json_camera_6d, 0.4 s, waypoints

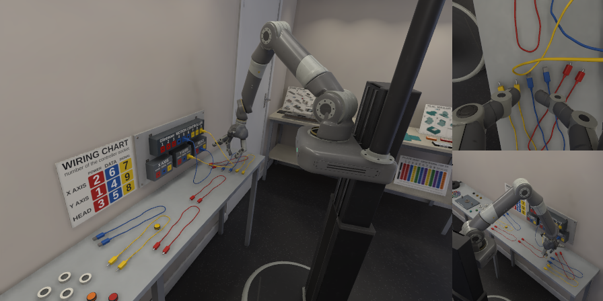R 44 16 1375, -20 92 35, -80 -36 49, 21, tips 0 -23 176, 30 125 157, 0 21 178, -30 125 157. Base. Camera 1523, 6 -91 -41
{"arm": {"position": [0.044, 0.016, 1.375], "rotation": [-0.572, 0.177, -0.801, -0.796, -0.358, 0.489], "gripper": 0.021, "thumb": [0.000, -0.023, 0.176], "index": [0.030, 0.125, 0.157], "middle": [0.000, 0.021, 0.178], "ring": [-0.030, 0.125, 0.157]}, "base": [0.000, 0.000, 0.000]}

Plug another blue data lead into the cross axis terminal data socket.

{"arm": {"position": [0.035, 0.054, 1.418], "rotation": [-0.380, 0.280, -0.882, -0.916, -0.248, 0.316], "gripper": 0.021, "thumb": [0.000, -0.023, 0.176], "index": [0.030, 0.124, 0.157], "middle": [0.000, 0.021, 0.178], "ring": [-0.030, 0.125, 0.157]}, "base": [0.000, 0.000, 0.000]}
